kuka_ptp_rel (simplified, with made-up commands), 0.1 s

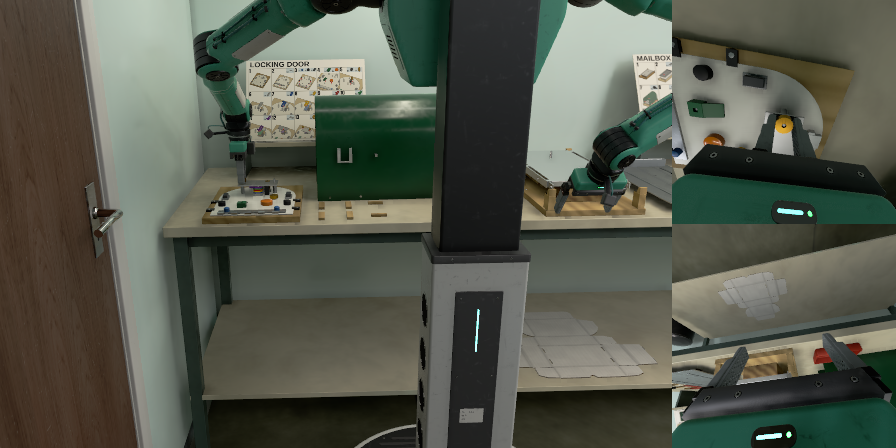R joints -17 75 -70 130 -41 -59 108, 200 -342 94, 59 0 -81, 0 100 0, 110. L joints 56 47 -81 50 83 -62 -88, 637 537 70, 0 0 -100, 100 -1 0, 24. Torso joints 901. Base. Camera -1178 272 532, 95 -1 -32, -2 -100 -1

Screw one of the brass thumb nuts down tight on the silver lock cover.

L: PTP_REL {A1 0.27, A2 0.01, A3 -0.61, A4 -0.01, A5 0.37, A6 0.18, A7 -12.44}
L: GRIP(14.3)
